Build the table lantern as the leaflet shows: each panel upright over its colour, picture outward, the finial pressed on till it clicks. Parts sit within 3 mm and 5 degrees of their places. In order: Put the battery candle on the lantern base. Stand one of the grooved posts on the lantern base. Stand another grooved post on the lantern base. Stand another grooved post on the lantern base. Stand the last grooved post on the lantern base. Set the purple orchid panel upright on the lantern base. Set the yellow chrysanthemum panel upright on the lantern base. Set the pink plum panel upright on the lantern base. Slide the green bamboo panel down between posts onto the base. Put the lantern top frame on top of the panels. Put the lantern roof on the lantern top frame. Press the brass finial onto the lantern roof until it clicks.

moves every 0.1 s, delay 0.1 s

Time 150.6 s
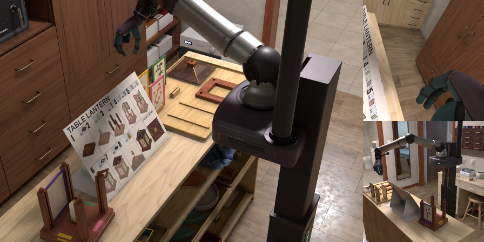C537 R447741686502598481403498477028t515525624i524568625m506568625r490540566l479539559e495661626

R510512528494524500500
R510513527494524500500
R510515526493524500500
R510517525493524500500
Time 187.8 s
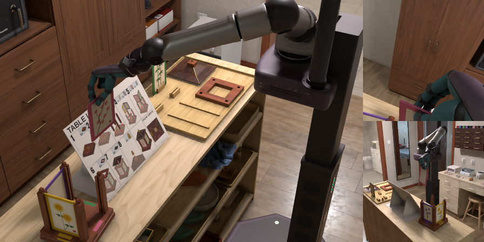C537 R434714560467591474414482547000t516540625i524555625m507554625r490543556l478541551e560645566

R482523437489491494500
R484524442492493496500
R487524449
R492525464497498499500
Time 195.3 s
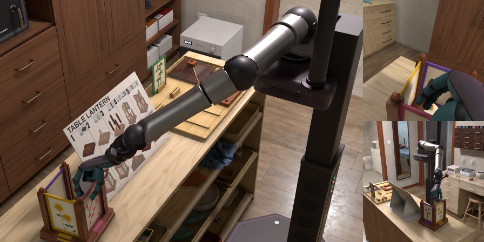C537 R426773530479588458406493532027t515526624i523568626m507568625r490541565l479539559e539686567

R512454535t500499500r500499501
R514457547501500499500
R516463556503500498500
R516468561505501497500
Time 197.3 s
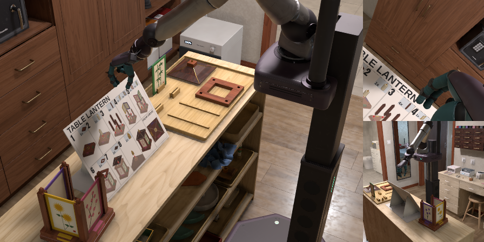C537 R446738627496600502408496539028t515525624i523569626m507569625r490540566l478539559e539630597

R516503570511503494500
R515505570511502494500
R515508569511502494500
R515510569511502494500
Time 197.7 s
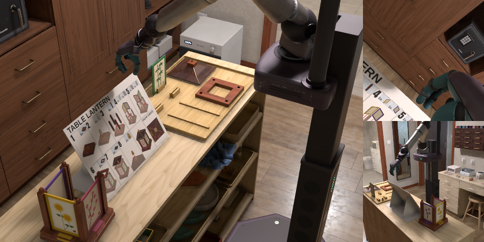C537 R451739653504599516409497542028t515525624i523569626m507569625r490540566l478539559e533631605

R515512568511503494500
R515513568511503494500
R515515568511503494500
R515517568511503494500
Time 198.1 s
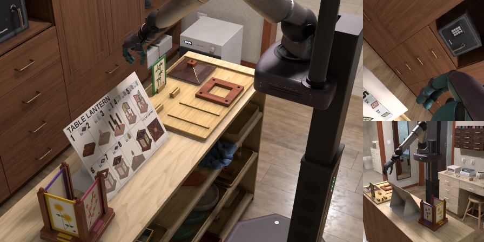C537 R455743676511595528410498544028t515525624i523569626m507569625r490540566l478539559e526636611

R515519568511502494500
R515521567511502494500
R514521567510502494500
R515523566509503494500
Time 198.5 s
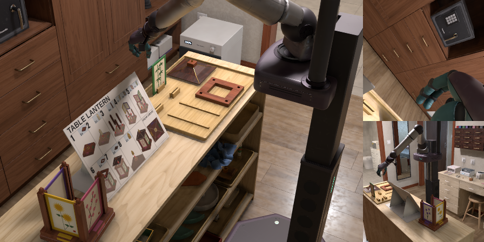C537 R460749698519590538411499546028t515525624i523569626m507569625r490540566l478539559e518645618

R514523566508502495500
R515524566507502496500
R515525563505501498500
R515525557
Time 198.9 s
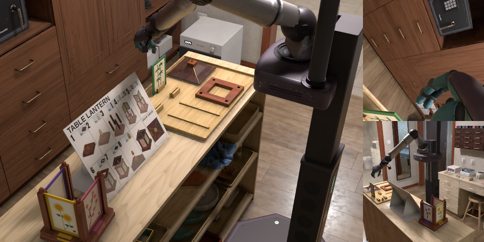C537 R464757720525585546413500548028t515525624i523569626m507569625r490540566l478539559e511655630

R512525545502500500500
R510525531
R507521517
R505513508
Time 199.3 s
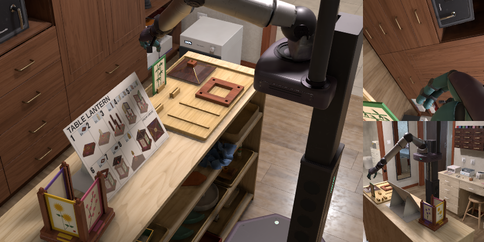C537 R467765734526584547413500549028t515525624i523569626m507569625r490540566l478539559e509662641

hold
R502501501
hold
hold
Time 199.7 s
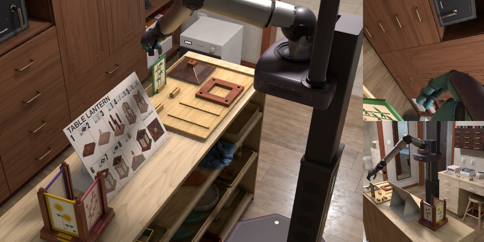C537 R468768736526584548413499549028t515525624i523569626m507569625r490540566l478539559e509663641

hold
R503511504
R506522507
R508534511499500500500
R508537512
R508535511
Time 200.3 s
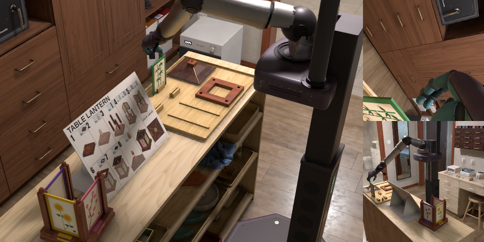C537 R469775738526584547413500549028t515525624i523569626m507569625r490540566l478539559e507670645

R507528509
R505517506500500500500
hold
hold
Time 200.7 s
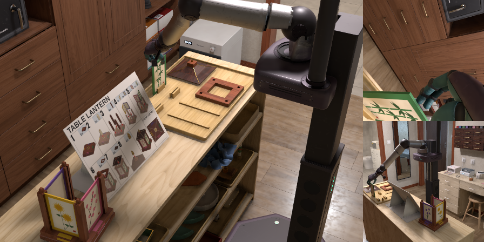C537 R470783740526584547413500549028t515525624i523569626m507569625r490540566l478539559e507676647

hold
hold
Rt500505500i500494500m500495500
hold
Rt500505500i500494500m500495500
